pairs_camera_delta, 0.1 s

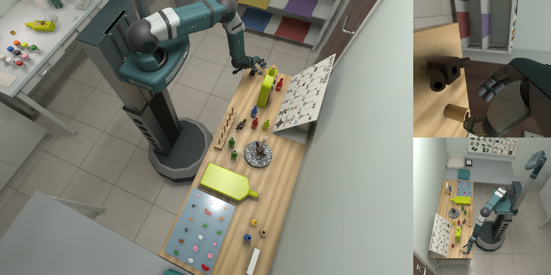R 346 -419 1364, 71 47 52, 31 -88 37, 39, tips 14 20 124, 21 74 125, 4 74 125. Base. Camera 1163, -6 -40 -91

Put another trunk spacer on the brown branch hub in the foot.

position x=+2 y=+2 z=+3 rotation rx=+0.0 ry=+0.2 rz=+0.2 grip=+1 thumb thumb_x=+0 thumb_y=+0 thumb_z=+0 index index_x=+0 index_y=+0 index_z=+0 middle middle_x=+0 middle_y=-1 middle_z=+0 | base forward=+0 left=+0 turn_left=+0.0
